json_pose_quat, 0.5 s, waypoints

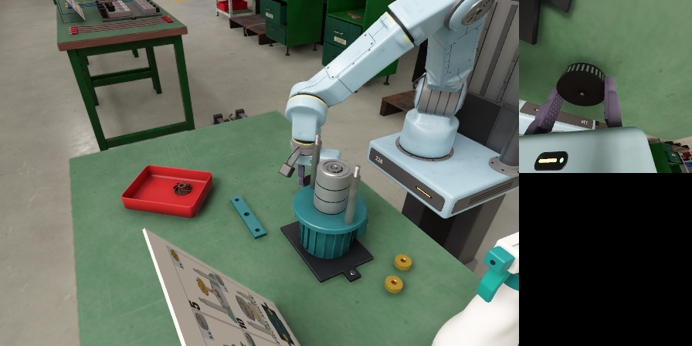R 528 58 859, -1 0 -100, 72 -70 -1, 58. Camera 901 626 1364, -33 -74 -58, -90 43 -2
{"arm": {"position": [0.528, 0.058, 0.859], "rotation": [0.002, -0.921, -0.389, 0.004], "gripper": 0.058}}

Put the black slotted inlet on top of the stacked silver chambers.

{"arm": {"position": [0.538, 0.076, 1.046], "rotation": [0.001, -0.838, -0.546, 0.002], "gripper": 0.049}}
